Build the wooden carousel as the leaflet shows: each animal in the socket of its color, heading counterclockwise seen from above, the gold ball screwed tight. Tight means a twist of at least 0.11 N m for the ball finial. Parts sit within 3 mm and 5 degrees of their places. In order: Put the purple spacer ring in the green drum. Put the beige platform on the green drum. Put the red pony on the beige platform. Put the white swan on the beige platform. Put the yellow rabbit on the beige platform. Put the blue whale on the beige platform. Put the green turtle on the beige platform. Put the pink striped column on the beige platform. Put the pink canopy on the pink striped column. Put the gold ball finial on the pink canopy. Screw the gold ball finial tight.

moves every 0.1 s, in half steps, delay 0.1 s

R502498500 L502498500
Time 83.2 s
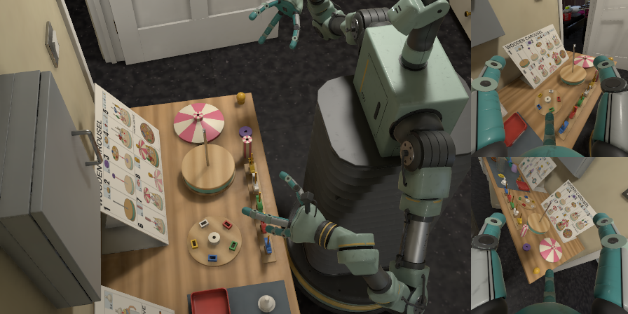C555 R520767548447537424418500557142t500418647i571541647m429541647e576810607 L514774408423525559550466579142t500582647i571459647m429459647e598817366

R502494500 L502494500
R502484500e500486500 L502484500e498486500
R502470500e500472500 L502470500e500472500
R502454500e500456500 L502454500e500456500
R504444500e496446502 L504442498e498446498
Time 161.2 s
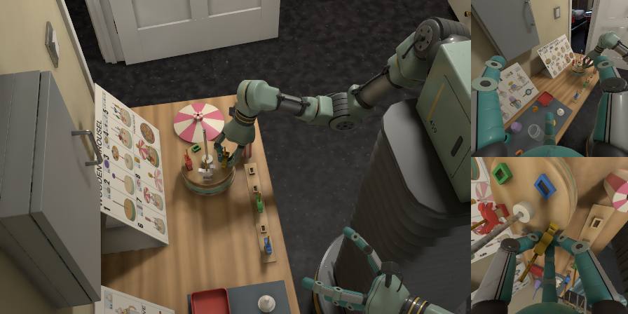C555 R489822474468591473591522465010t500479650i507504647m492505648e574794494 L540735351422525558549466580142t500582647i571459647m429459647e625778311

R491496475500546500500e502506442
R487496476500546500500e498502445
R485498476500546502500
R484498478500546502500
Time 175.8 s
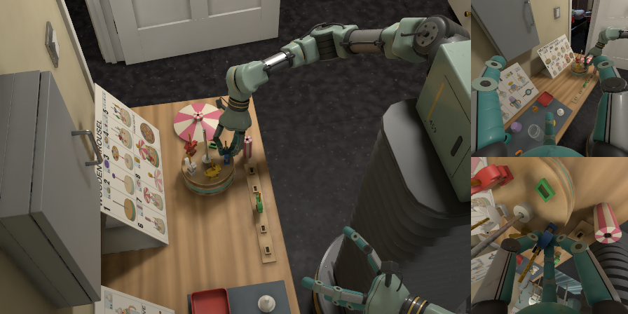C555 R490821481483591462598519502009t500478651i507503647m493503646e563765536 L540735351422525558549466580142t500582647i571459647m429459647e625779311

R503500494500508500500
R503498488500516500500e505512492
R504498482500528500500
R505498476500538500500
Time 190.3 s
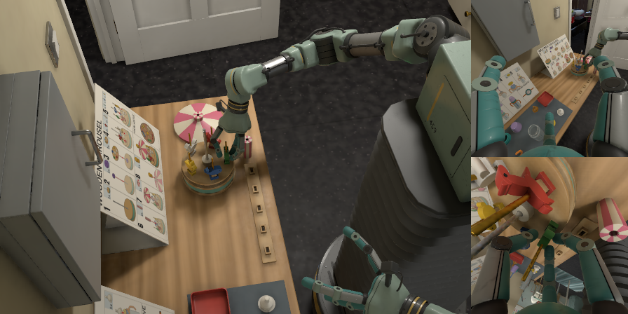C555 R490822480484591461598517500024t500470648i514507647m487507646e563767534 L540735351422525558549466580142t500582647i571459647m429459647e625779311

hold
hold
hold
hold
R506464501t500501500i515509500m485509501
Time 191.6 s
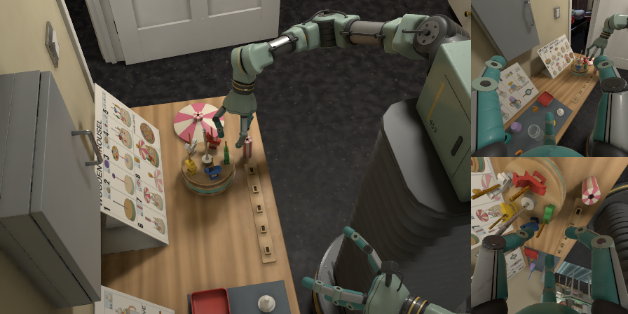C555 R494804482483591463596507473057t500463647i532518647m468518647e563758542 L540735351422525558549466580142t500582647i571459647m429459647e625778311

R520506518495562475500
R522506521495562475500
R520508520495564475500
R520508520495564475500
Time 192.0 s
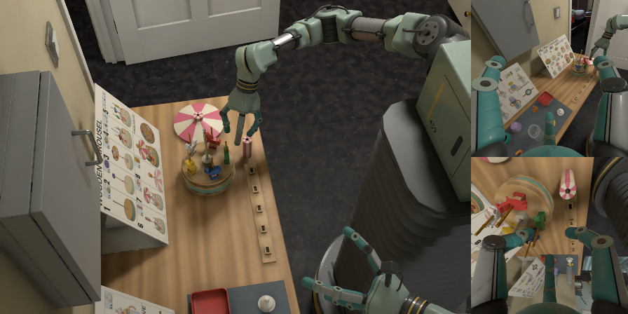C555 R497805486483593466579492440058t500463647i532518647m468518647e565756545 L540735351422525558549466580142t500582647i571459647m429459647e625778311

R520508518493562473500
R520508520493562473500
R522508521493562475500
R522508521490562479500
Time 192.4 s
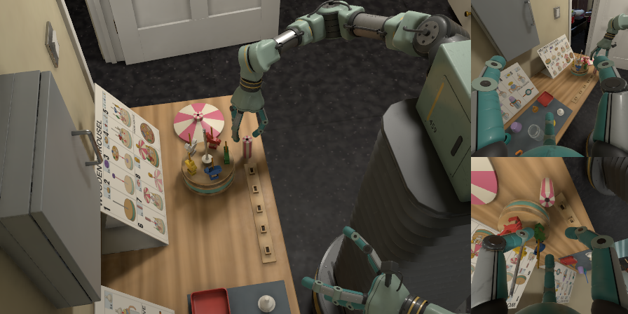C555 R500807489486594468549479415058t500463647i532518647m468518647e566754547 L540735351422525558549466580142t500582647i571459647m429459647e625778311

R522508521486562484500e530500521
R522508521481562492500e543504527
R522510521476562495500
R524510523474562499500
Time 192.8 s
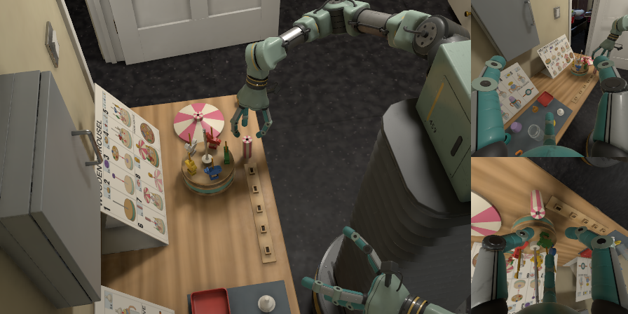C555 R503809493482592466513468406058t500463647i532518647m468518647e571753551 L540735351422525558549466580142t500582647i571459647m429459647e625779311

R524508523474562499500
R524508521474562501500
R522508519474562501500
R522510519474562501500
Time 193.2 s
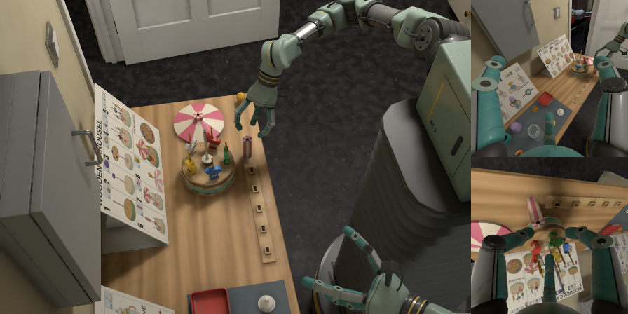C555 R507811496468587461478454414058t500463647i532518647m468518647e582751558 L540735351422525558549466580142t500582647i571459647m429459647e625779311

R522510519474562499500
R524510519474562499500
R524508519474562499500
R524508519474562499500e556522504
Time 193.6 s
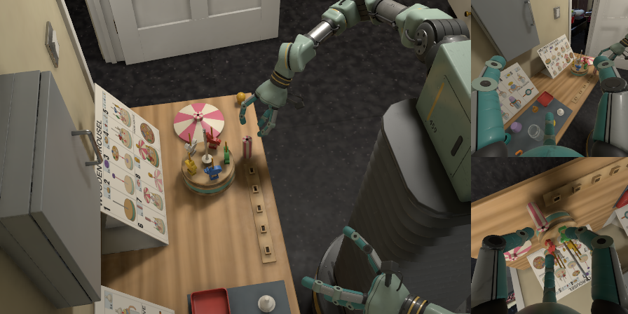C555 R510813500454581463449442436058t500463647i532518647m468518647e591750562 L540735351422525558549466580142t500582647i571459647m429459647e625779311

R522508517476560499500
R517506512484542500500
R509502507492522501500
hold
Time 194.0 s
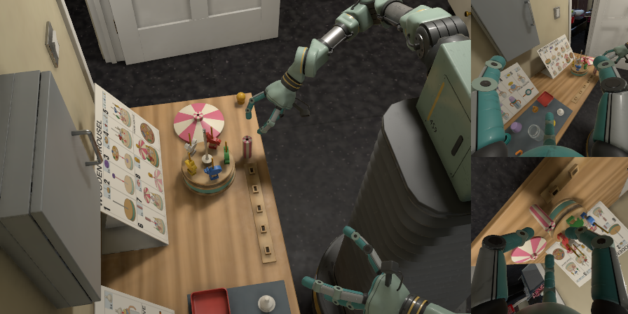C555 R513814502444577469433436463058t500463647i532518647m468518647e600754562 L540735351422525558549466580142t500582647i571459647m429459647e625778311

hold
hold
Rt500511500m499500500
Rt500510503
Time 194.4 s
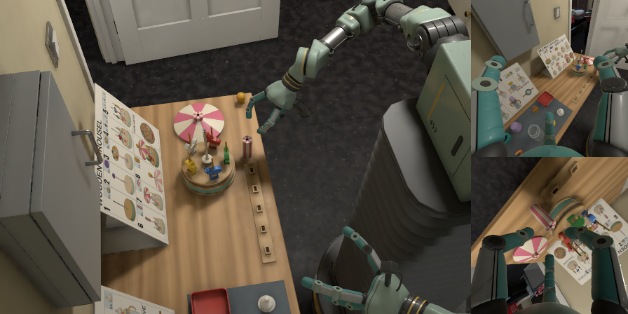C555 R513814503443576469433435464057t500464647i532518647m468518647e601755562 L540735351422525558549466580142t500582647i571459647m429459647e625778311

Rt500520496
Rt500528486
Rt500527485
Rt500523483
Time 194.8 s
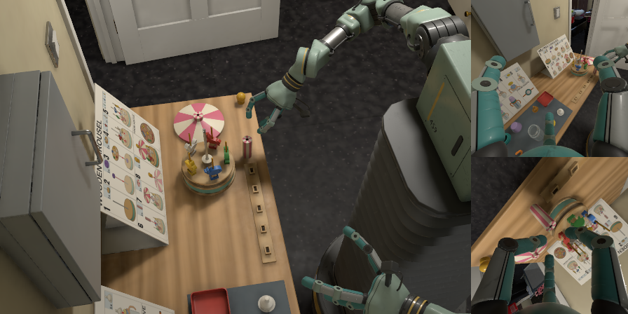C555 R513814503443576469433435464039t500492639i532518647m468518647e601755562 L540735351422525558549466580142t500582647i571459647m429459647e625778311

Rt500518486
Rt500516487
Rt500513488
Rt500513482
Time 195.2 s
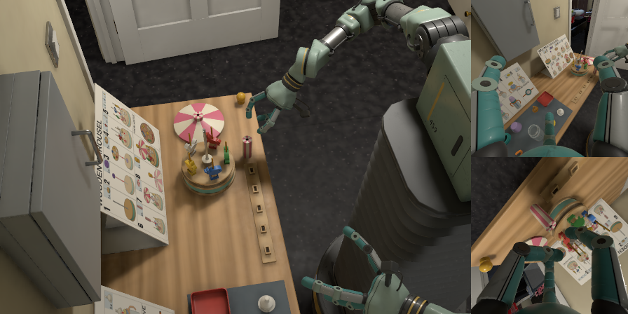C555 R513814503443576469433435464045t500517622i532518647m468518647e601755562 L540735351422525558549466580142t500582647i571459647m429459647e625778311

Rt500509487
Rt500505491
Rt500501495
R500500500t500500496
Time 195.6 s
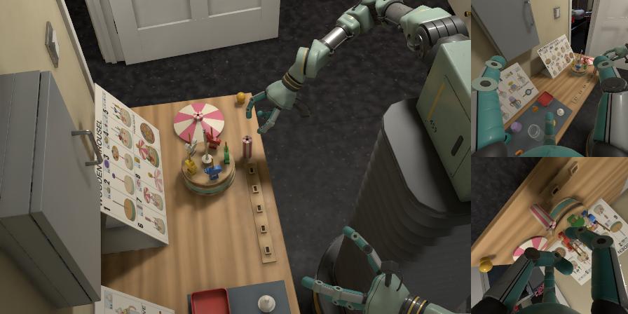C555 R513814503443576469433435464052t500527606i532518647m468518647e601755562 L540735351422525558549466580142t500582647i571459647m429459647e625778311

R495518493t500500496
R487538489t500500496
R484552484t500500497
R482552484t500500498
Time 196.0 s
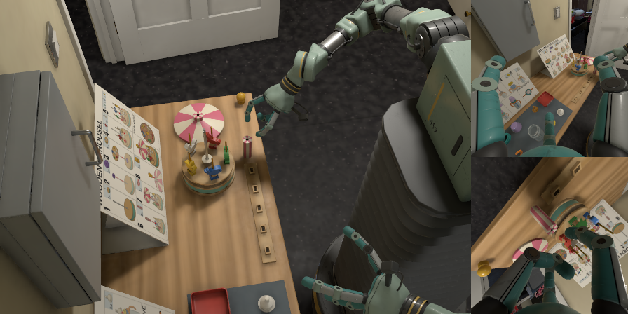C555 R511818502443576469433435464052t500527600i532518647m468518647e601758560 L540735351422525558549466580142t500582647i571459647m429459647e625778311

R484544484
R485536486
R487528489t500500501
R487522491
